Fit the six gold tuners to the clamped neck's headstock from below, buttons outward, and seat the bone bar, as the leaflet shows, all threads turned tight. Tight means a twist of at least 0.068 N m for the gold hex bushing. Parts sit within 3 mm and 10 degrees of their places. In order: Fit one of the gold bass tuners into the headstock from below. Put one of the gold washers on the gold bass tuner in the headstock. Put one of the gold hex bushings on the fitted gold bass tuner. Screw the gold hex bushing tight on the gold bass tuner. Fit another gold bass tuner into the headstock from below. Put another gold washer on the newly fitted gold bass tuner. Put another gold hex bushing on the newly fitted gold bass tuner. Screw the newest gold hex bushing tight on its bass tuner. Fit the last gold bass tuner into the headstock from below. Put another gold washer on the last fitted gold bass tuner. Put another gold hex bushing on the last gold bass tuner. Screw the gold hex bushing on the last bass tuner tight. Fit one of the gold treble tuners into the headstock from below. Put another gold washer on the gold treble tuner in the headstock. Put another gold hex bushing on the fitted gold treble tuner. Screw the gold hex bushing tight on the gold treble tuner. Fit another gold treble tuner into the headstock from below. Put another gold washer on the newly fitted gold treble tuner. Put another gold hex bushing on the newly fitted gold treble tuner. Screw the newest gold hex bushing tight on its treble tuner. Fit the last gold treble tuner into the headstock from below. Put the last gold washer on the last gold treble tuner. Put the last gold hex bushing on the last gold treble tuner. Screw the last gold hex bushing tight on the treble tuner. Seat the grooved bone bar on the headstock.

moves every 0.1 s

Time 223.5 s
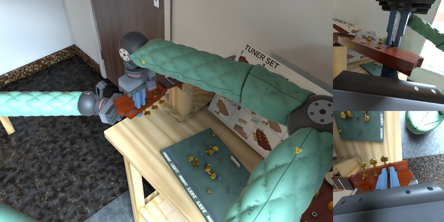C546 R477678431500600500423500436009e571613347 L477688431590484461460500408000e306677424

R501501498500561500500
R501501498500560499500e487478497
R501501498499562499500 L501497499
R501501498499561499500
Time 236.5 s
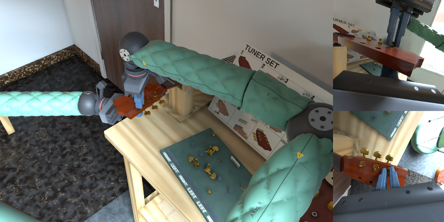C546 R477678431500600500464500407009e573620349 L477688430590484461460500408000e306677424

R501500498500558499500
R501500498500545499500 L501496499
R501500498500531500500e495490500
R501500498500522500500 L501497498
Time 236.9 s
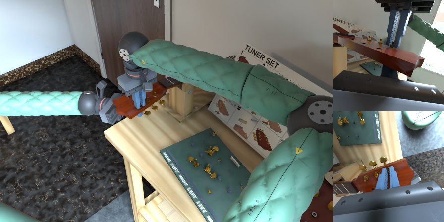C546 R477678431500600500419500441009e572614348 L477688431591484461460500408000e306677424

R501500498500520500500
R501500498500520500500
R501500498500521500500
R501500498499532499500
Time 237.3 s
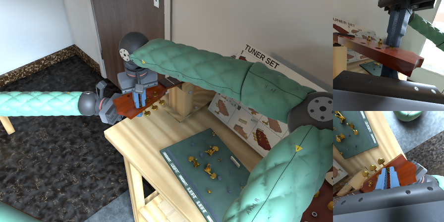C546 R477678431500600500407500464009e571611347 L477688431590484461460500408000e306677424

R501500498499546499500e490484499
R501500498500546500500
R501500498500537500500
R501500498500525500500
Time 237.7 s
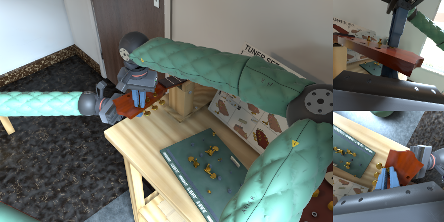C546 R477678431499600499404500526009e568605345 L477688430590484461460500408000e306678424

R501500498500516499500
R501500498500511499500
R501500498500510500500
R501500498500510500500
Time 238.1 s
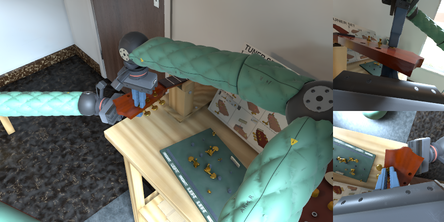C546 R477678431500600500409500542009e567603345 L477688431590484461460500408000e306677424

R501500498500509500500e495496502
R501500498500509500500
R500500498500510500500
R500500498500500500500
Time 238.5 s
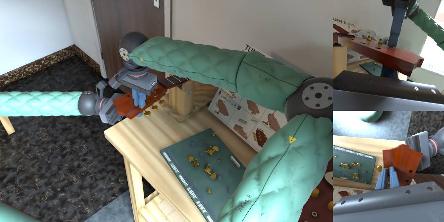C546 R477678431500600500415500553009e566600344 L477688431590484461460500408000e306677424

hold
hold
hold
hold
R501500498500512500500
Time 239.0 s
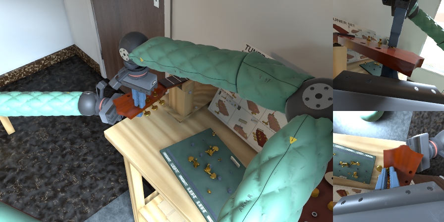C546 R477678431499600500414500551009e566601344 L477688431590484461460500408000e306677424

R501500498500526500500
R501500498500532500500
R501500498500531500500
R501500498500520500500
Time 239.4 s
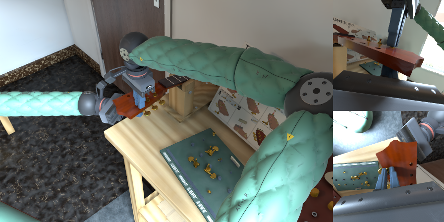C546 R477678431499600500442499581009e564596343 L477688430590484461460500408000e306677424

hold
hold
L501496498
R501500499500504500500
R501500499500519499500e491492502
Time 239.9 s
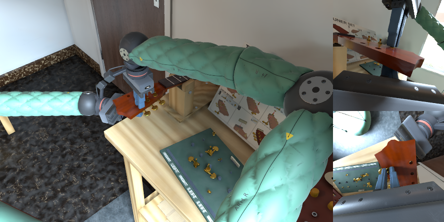C546 R477678431499600500446499584009e564595342 L477688431591484461460500408000e306677424

R501500499500533499500
R501500498500526500500 L500497499
R501500498500511500500
hold
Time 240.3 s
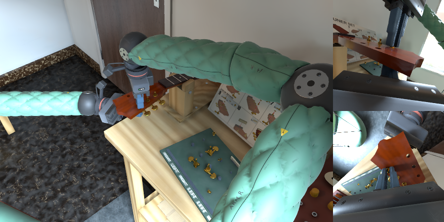C546 R477678431499600500475500597009e561591341 L477688431591484461460500408000e306677424

hold
R501500499500500500522
hold
hold
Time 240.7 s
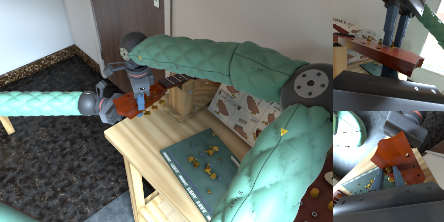C546 R477678431499600500475500597032e561591341 L477688431590484461460500408000e306677424

R500500498
L500498498
R499497498 L500500498
R501492498501499500500 L501503498
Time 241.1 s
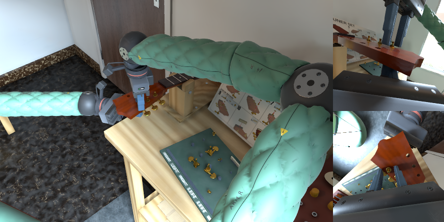C546 R477677431499600500475500597031e561590341 L477688430590483461460500408000e306678424

R506485496501491500500 L501508500
R515481492500481500500 L501513503
R530493484500467500500 L502514509
R542511478500456500500e541527481 L504511515
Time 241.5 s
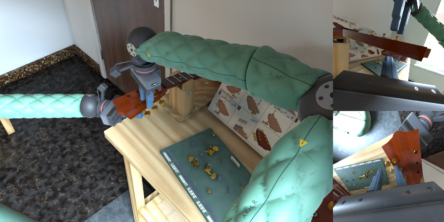C546 R485673426499600501443499582031e568592336 L477692433590483461460500408000e307680424

R547526476500450500500e545535480 L505508520
R545532477500449500500e543538481 L505507523
R543537477500448500500 L504506525500500500500
R539539479501448500500 L505506524499501499500
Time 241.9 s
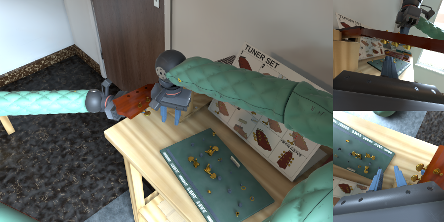C546 R503687417499600500403499523031e586607327 L479695443590482460460500408000e311681426

R536543480501448500500 L504506523e516501509
R532546482500449499500e526539487 L504505521
R526549485500450499500e521538491 L503503516
R519547489500454500500e516535495 L502503509
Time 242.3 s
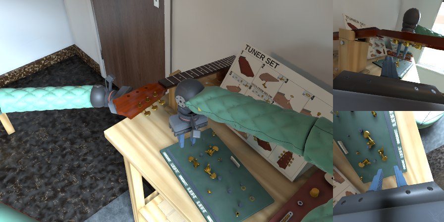C546 R515704411500600500408500460031e598624320 L481696451590481460459500409000e316681429

R511538493500465500500 L501502504
R506526496500477500500
R502512498500489500500
hold
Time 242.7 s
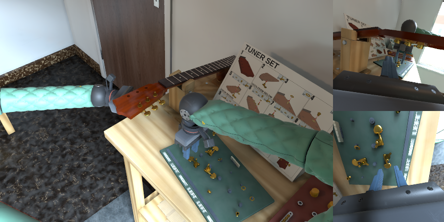C546 R518715410500600499430499429031e601632320 L481697452590481460459500409000e316681429

hold
hold
hold
R499500500
L500500499
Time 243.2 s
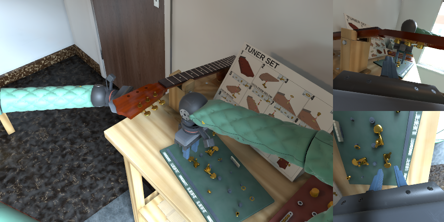C546 R518715410500600500429499429031e601632320 L481697452590481460459500409000e316681429

hold
hold
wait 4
R501505499501501500500
R501511500501502500500
